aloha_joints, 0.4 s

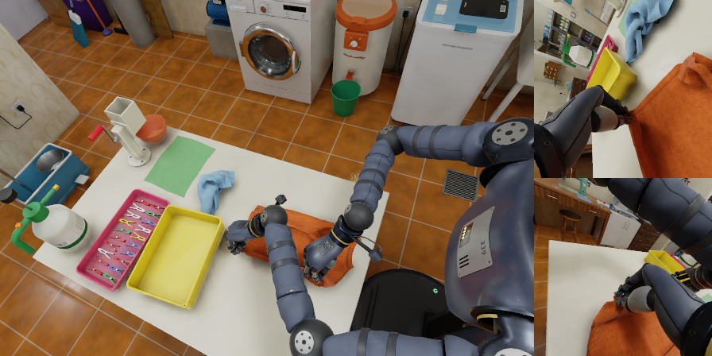R joints 50 24 -77 118 29 -57 49, 408 105 972, 0 29 -96, 69 70 21, 0, tips 14 39 125, 21 51 125, 2 54 127, -13 47 122, -28 49 109. L joints 67 13 -82 71 25 -78 55, 667 80 935, 5 33 -94, -100 4 -3, 0, tips 16 -44 125, 23 -55 127, 7 -47 125, -13 -47 122, -28 -49 109. Torso joints 778. Base. Camera 357 332 1879, 29 -45 -84, -92 -36 -12
[1.169, 0.232, -1.427, 1.241, 0.437, -1.366, 0.955, 0.00, 0.016, -0.044, 0.125, 0.023, -0.055, 0.127, 0.007, -0.047, 0.125, -0.013, -0.047, 0.122, -0.028, -0.049, 0.109, 0.871, 0.414, -1.347, 2.052, 0.514, -1.001, 0.849, 0.00, 0.014, 0.039, 0.125, 0.021, 0.051, 0.125, 0.002, 0.054, 0.127, -0.013, 0.047, 0.122, -0.028, 0.049, 0.109, 0.778, 0.000, 0.000, 0.000]

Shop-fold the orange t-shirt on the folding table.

[1.191, 0.131, -1.477, 1.159, 0.388, -1.440, 0.936, 0.00, 0.020, -0.083, 0.105, 0.019, -0.031, 0.116, 0.005, -0.038, 0.120, -0.013, -0.047, 0.122, -0.028, -0.049, 0.109, 0.828, 0.580, -1.305, 2.135, 0.557, -0.839, 0.808, 0.00, 0.019, 0.079, 0.105, 0.019, 0.032, 0.116, 0.005, 0.040, 0.120, -0.013, 0.048, 0.122, -0.028, 0.050, 0.109, 0.778, 0.000, 0.000, 0.000]
